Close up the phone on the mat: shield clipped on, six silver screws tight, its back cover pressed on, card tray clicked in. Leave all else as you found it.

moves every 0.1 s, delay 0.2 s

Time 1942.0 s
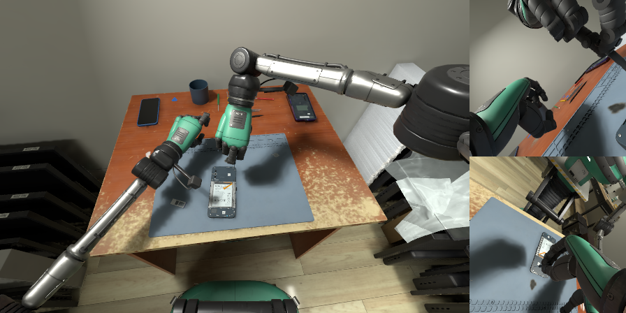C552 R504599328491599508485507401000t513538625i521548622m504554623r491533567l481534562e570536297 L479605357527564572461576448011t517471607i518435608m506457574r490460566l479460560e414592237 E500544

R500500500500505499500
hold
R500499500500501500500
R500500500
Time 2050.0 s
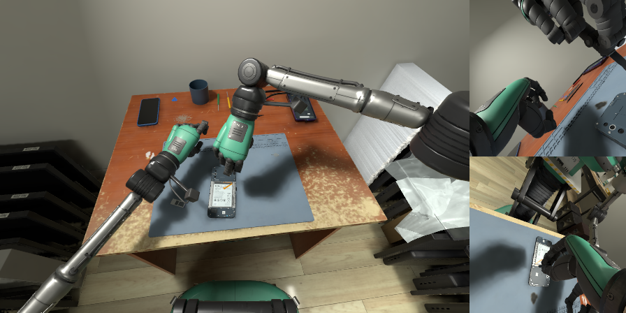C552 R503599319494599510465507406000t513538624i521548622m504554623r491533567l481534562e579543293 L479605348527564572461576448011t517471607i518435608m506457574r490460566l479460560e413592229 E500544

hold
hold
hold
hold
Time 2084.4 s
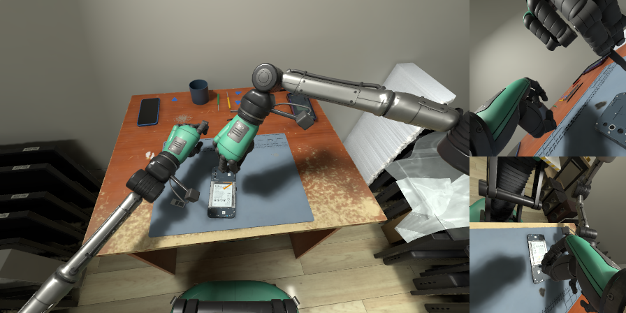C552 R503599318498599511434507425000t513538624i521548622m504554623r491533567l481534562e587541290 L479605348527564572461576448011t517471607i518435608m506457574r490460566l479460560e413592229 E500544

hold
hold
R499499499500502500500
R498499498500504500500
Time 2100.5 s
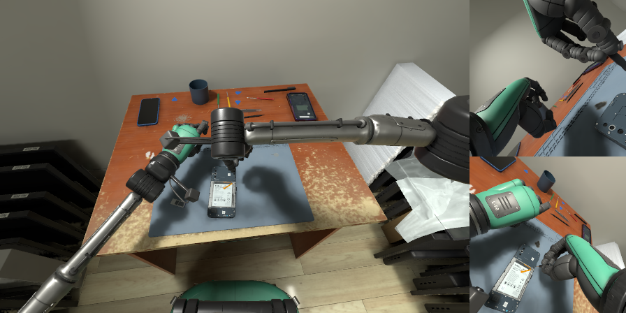C552 R500599320507599491505509600000t513538624i521548622m504554623r491533567l481534562e581544292 L479605348527564572461576448011t517471607i518435608m506457574r490460566l479460560e413592229 E500544

R499498500500497500500
R499497499500492500500
R500497498500481500500
R500498497500469500500
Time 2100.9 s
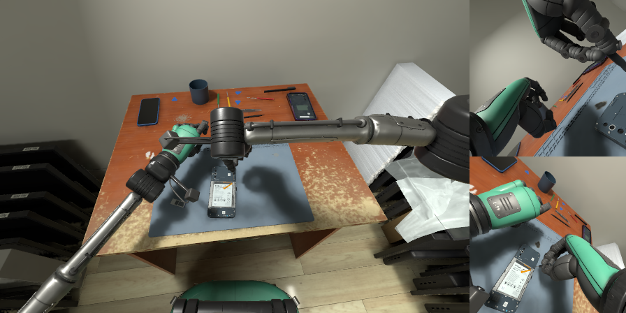C552 R500598319507599491500509600000t513538624i521548622m504554623r491533567l481534562e581543292 L479605348527564572461576448011t517471607i518435608m506457574r490460566l479460560e413592229 E500544

R501500497500456501500e532489488
R502500496500446501500
R503499496501442501500
R503499497501442501500e524484488
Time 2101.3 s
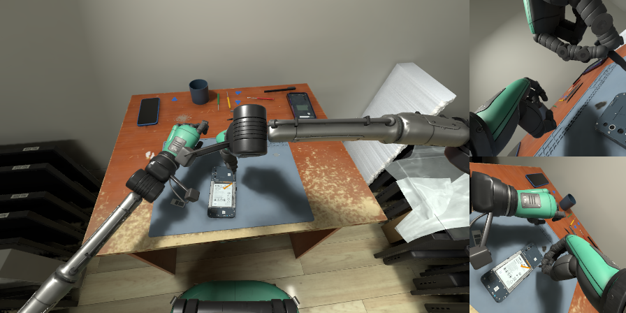C552 R500598318511599497439509579000t513538624i521548622m504554623r491533567l481534562e592540288 L479605348527564572461576448011t517471607i518435608m506457574r490460566l479460560e413592229 E500544

R503499498501446502500
R503498499500449502500
R503499499500451501500
R503499500500451501500e492503505
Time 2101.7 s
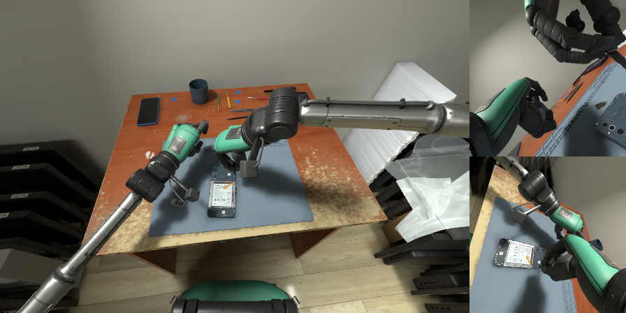C552 R501598317510599505404508525000t513538624i521548622m504554623r491533567l481534562e599535285 L479604348527564572461576448011t517471607i518435608m506457574r490460566l479460560e413592229 E500544

R504500500500450501500
R504500501500446501500
R504500502500442501500
R503500502500439501500e461505518
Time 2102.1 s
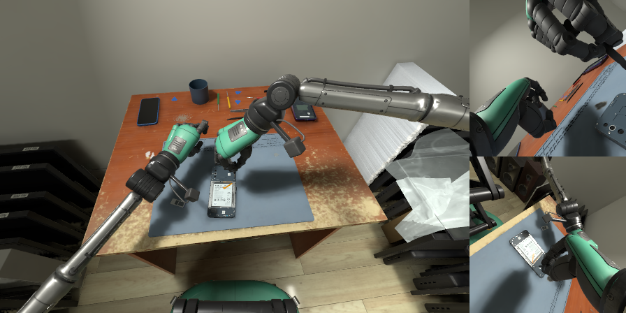C552 R503598317503599510410507458000t513538624i521548622m504554623r491533567l481534562e594538287 L479604348527564572461576448011t517471607i518435608m506457574r490460566l479460560e413592229 E500544

R502500502501441501500
R501499502501449500500
R501500502501460500500e469497511
R501501502501478499500
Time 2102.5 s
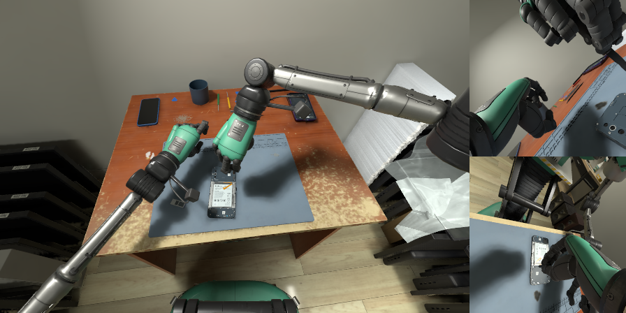C552 R503598318493599509466506406000t513538624i521548622m504554623r491533567l481534562e579540294 L479605348527564572461576448011t517471607i518435608m506457574r490460566l479460560e413592229 E500544

R501502501500494499500
R501501500500504499500
R501500499500507500500
hold
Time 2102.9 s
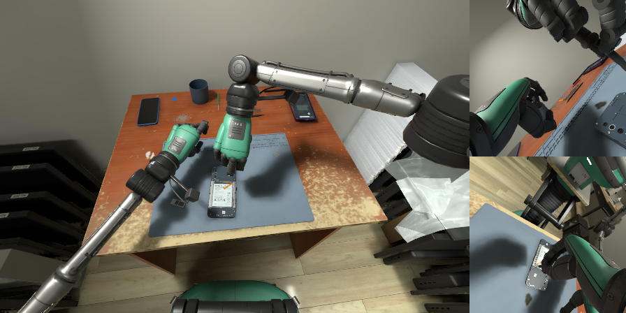C552 R504599319492599508483506402000t513538624i521548622m504554623r491533567l481534562e575539295 L479605348527564572461576448011t517471607i518435608m506457574r490460566l479460560e413592229 E500544

hold
hold
R500500500500502499500
R500500500500504500500
hold
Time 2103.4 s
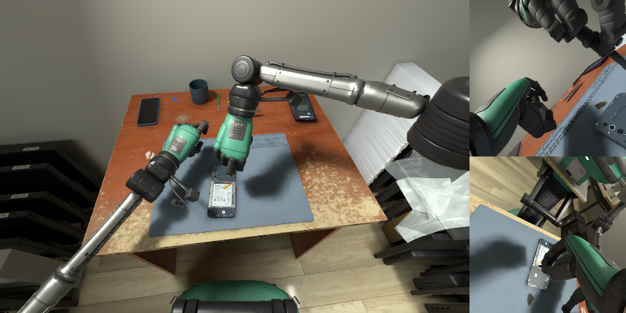C552 R504599319493599508478507403000t513538624i521548622m504554623r491533567l481534562e576539295 L479605348527564572461576448011t517471607i518435608m506457574r490460566l479460560e413592229 E500544

hold
R499500500500502500500
R499500500500504499500
hold
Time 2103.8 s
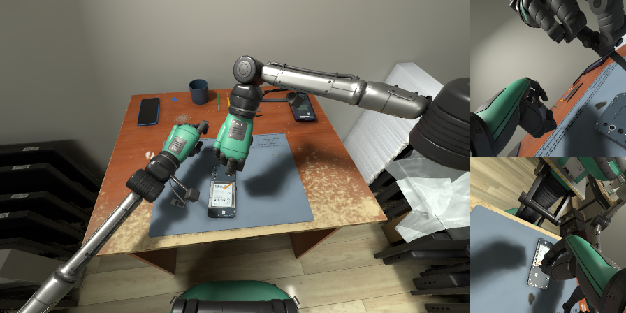C552 R504599319493599509475507403000t513538624i521548622m504554623r491533567l481534562e577539294 L479605348527564572461576448011t517471607i518435608m506457574r490460566l479460560e413592229 E500544

R500500500500501500500
hold
hold
hold
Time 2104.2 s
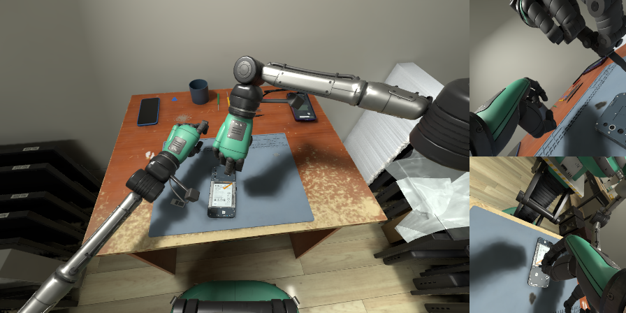C552 R503599319494599509472507404000t513538624i521548622m504554623r491533567l481534562e577539294 L479605348527564572461576448011t517471607i518435608m506457574r490460566l479460560e413592229 E500544

R500500499
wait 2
R501500500
hold
R500500500
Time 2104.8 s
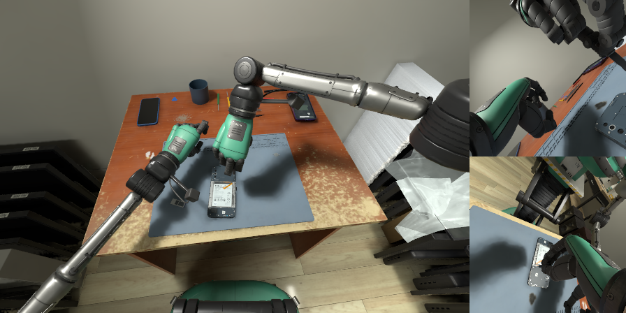C552 R503599319494599509472507404000t513538624i521548622m504554623r491533567l481534562e577540294 L479605348527564572461576448011t517471607i518435608m506457574r490460566l479460560e413592229 E500544

hold
R500499500
hold
R500498500500502500500
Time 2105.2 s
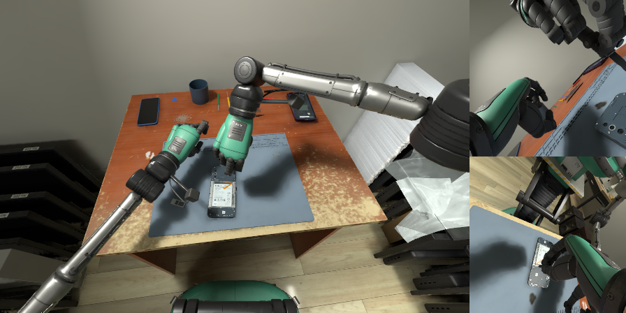C552 R503599319494599509472507404000t513538624i521548622m504554623r491533567l481534562e577540294 L479605348527564572461576448011t517471607i518435608m506457574r490460566l479460560e413592229 E500544

R500499500500503500500
R500500499500504500500
R500500499500503500500
R500500500500502500500
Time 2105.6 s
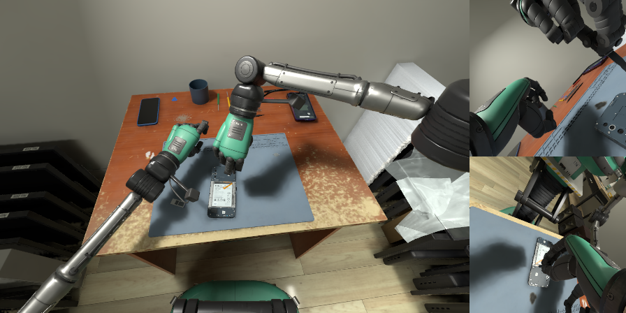C552 R503599319494599509469507405000t513538624i521548622m504554623r491533567l481534562e578540294 L479605348527564572461576448011t517471607i518435608m506457574r490460566l479460560e413592229 E500544

hold
hold
hold
R500499499500502500500
R500499499500504500500
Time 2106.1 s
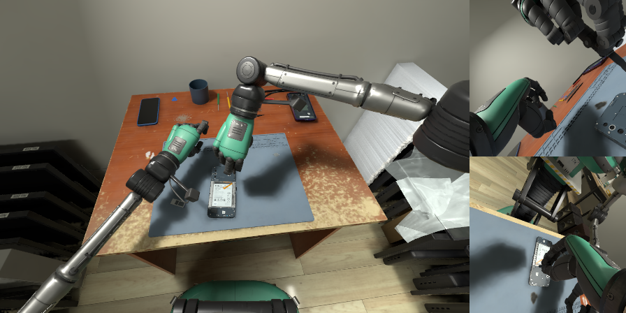C552 R503599319494599509467507406000t513538624i521548622m504554623r491533567l481534562e579540294 L479605348527564572461576448011t517471607i518435608m506457574r490460566l479460560e413592229 E500544

hold
hold
R500500500500502500500
R500500500500503500500
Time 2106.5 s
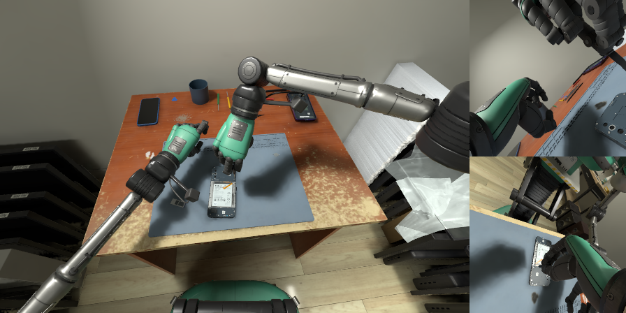C552 R503599319494599509463507407000t513538624i521548622m504554623r491533567l481534562e579540294 L479605348527564572461576448011t517471607i518435608m506457574r490460566l479460560e413592229 E500544

R500500500500503500500
hold
hold
R500499499500502500500
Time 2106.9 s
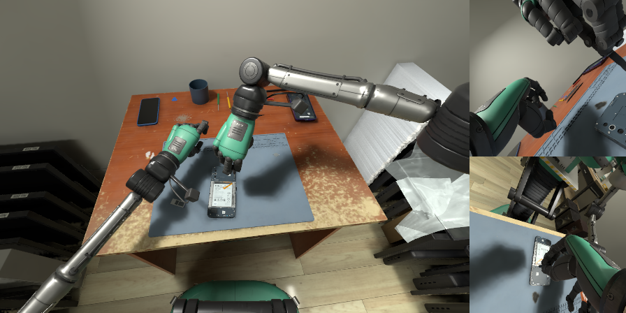C552 R503599319495599509460507408000t513538624i521548622m504554623r491533567l481534562e580540293 L479605348527564572461576448011t517471607i518435608m506457574r490460566l479460560e413592229 E500544

R500499499500503500500
R500500500500503500500
R500500500
hold
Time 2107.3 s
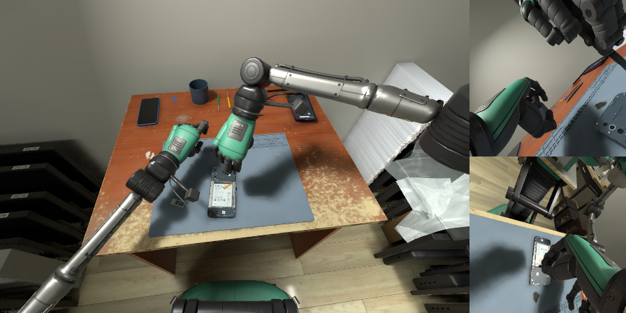C552 R503599319495599509457507410000t513538624i521548622m504554623r491533567l481534562e581540293 L479605348527564572461576448011t517471607i518435608m506457574r490460566l479460560e413592229 E500544

hold
R500499500500502500500
R500500500500503500500
R500500500500503500500
hold
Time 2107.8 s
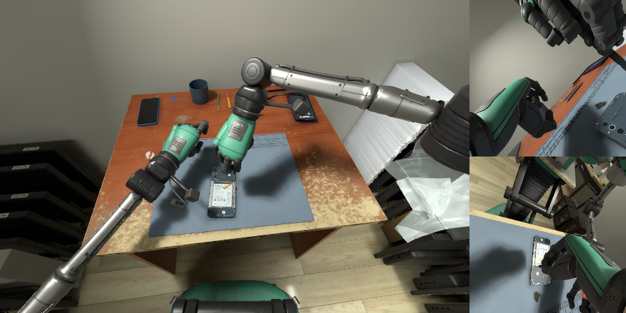C552 R503599319495599510455507411000t513538624i521548622m504554623r491533567l481534562e581540293 L479605348527564572461576448011t517471607i518435608m506457574r490460566l479460560e413592229 E500544

hold
R500499499500502500500e502496500
R500499499500503500500
R500499500500503500500
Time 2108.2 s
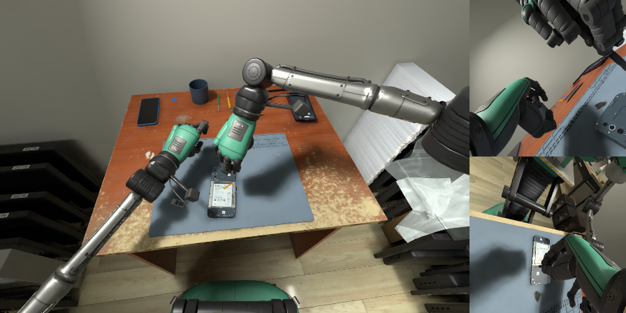C552 R503599319496599510452507412000t513538624i521548622m504554623r491533567l481534562e582540293 L479605348527564572461576448011t517471607i518435608m506457574r490460566l479460560e413592229 E500544

hold
hold
R500500499500502500500
R500500499500503500500
